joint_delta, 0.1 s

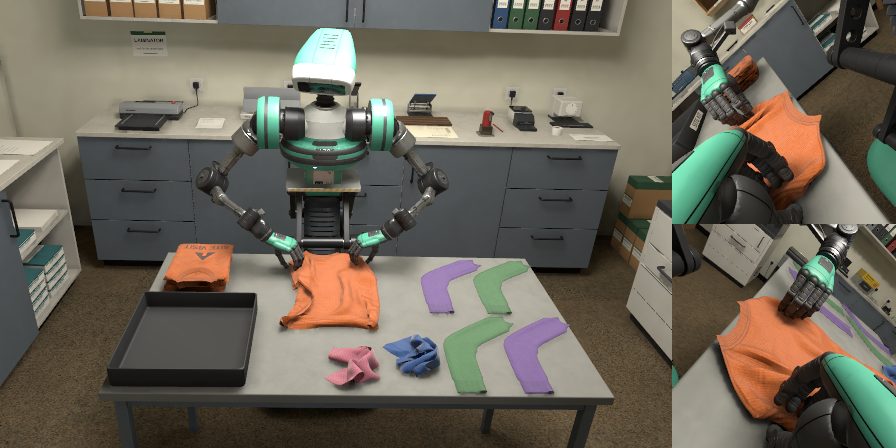R joints 7 44 -25 111 81 -65 -61, 352 -119 17, 2 17 -98, 9 98 17, 21, tips 15 32 123, 21 67 126, 4 68 126, -12 65 122, -27 66 109. L joints 4 45 -22 112 85 -72 -71, 321 130 18, -1 -18 -98, 9 98 -18, 24, tips 15 -29 124, 21 -67 125, 4 -68 125, -13 -65 122, -28 -67 109. Torso joints 317. Base. Camera 2068 -86 1012, -90 6 -44, 5 100 3

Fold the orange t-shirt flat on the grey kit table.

R500499498498498501499487t501510498i500493498m500496498r500498500l500498500 L499499500498500501497482t501485496i500509498m500504499r500502500l500502500 B500500500
